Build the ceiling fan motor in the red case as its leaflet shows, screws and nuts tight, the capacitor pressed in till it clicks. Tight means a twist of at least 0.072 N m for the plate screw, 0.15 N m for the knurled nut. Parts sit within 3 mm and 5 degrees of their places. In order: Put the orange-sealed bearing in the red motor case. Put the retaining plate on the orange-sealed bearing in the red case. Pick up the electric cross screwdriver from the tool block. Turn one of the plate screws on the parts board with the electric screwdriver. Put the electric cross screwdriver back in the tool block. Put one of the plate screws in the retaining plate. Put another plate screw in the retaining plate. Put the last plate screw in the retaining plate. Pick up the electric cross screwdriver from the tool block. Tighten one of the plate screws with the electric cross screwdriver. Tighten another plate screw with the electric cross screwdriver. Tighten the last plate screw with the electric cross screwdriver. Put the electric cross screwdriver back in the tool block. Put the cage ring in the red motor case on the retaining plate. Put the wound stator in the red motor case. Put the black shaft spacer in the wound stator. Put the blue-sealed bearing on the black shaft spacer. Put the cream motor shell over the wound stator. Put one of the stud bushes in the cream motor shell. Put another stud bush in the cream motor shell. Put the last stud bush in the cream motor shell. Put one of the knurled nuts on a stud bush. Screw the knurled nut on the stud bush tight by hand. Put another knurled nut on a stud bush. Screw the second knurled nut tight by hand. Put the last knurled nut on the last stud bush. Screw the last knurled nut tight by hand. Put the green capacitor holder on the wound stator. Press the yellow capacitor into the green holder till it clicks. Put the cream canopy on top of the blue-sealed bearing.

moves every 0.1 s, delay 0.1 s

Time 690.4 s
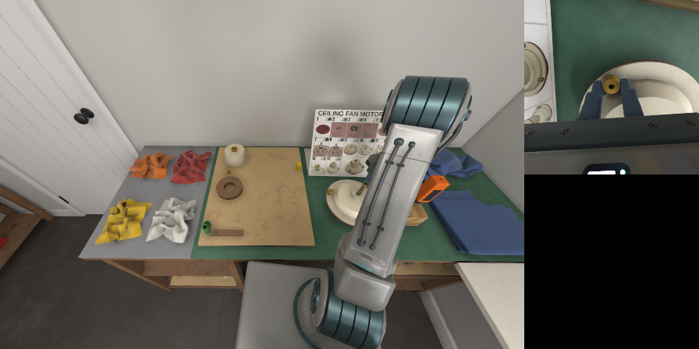C550 R609659370502600500519500402035e562543321

hold
R500500500500496500500
R500500500500489500500
R500500500500483500500
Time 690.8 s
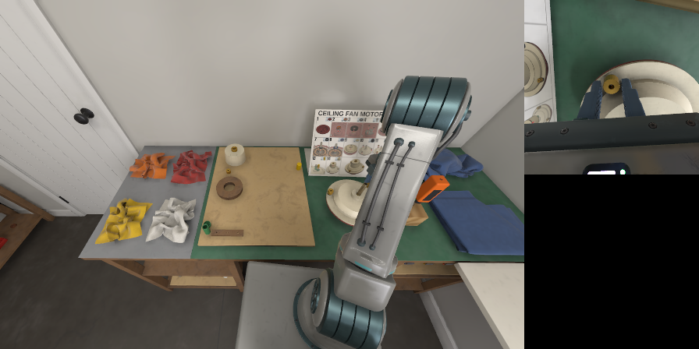C550 R609659370502600500521500402025e562543321

R500501500500481500500
R500501500500481500500
R500501500500481500500
R500501500500481500500
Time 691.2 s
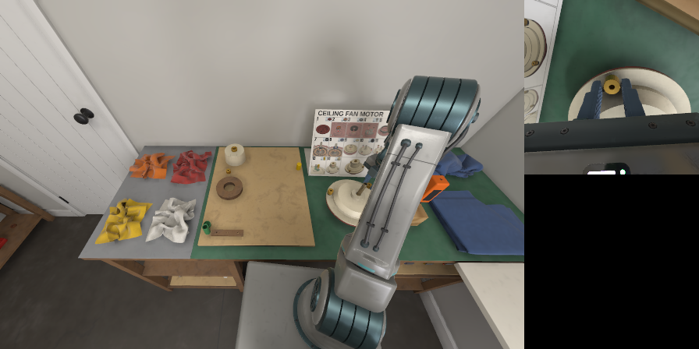C550 R608659371502600501546500411025e564542320

R500501500500481500500
R500501500500482500500
R500501500500482500500
R500500500500482500500
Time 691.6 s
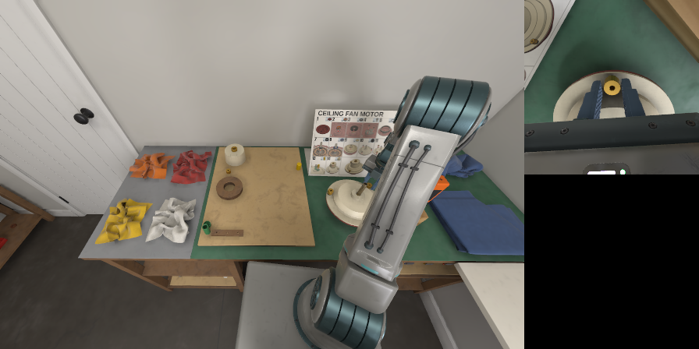C550 R608659371501600501568500427025e566542319

R500499500500481500500
R499499500500485500500
hold
hold
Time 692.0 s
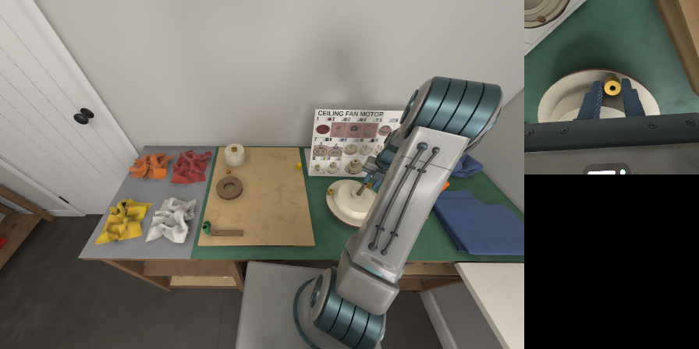C550 R608659371501600501585500447025e569542317

R500500500500500500500
R500500500500500500474
hold
hold
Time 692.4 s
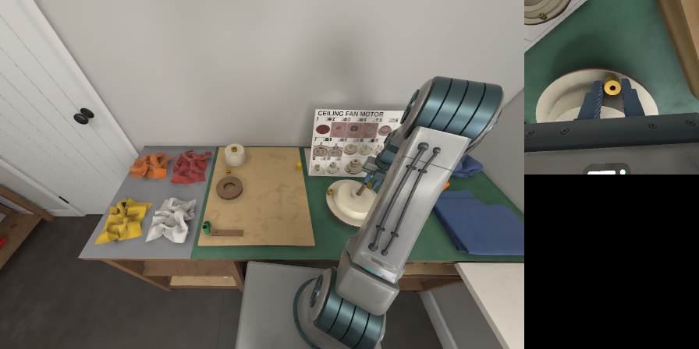C550 R608659371501600501585499448021e569542317

hold
R499500500500502500500
R500500501500506500500
R500501501500509500500
R500501501500510500500
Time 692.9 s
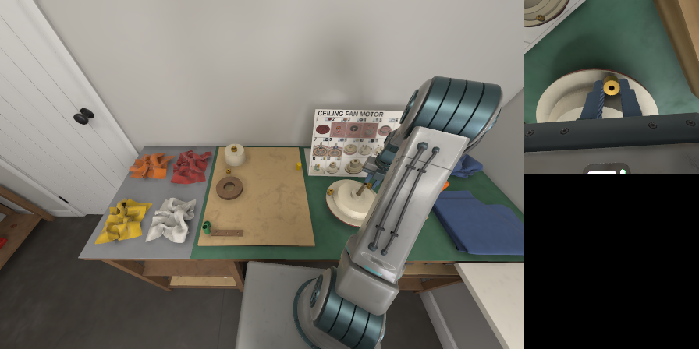C550 R608659371502600501584499445020e568542318

R500501500500510500500
R500501500500510500500
R500501500500511500500
R500501500500511500500
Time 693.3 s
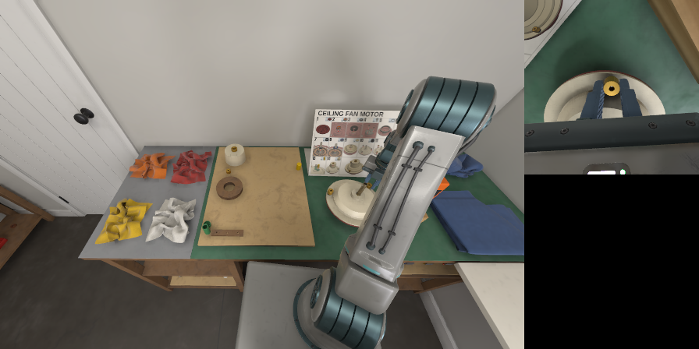C550 R608659371502600501576499434020e567542318

R500500500500510500500
R500500500500510500500
R500500500500510500500
R500500500500510500500
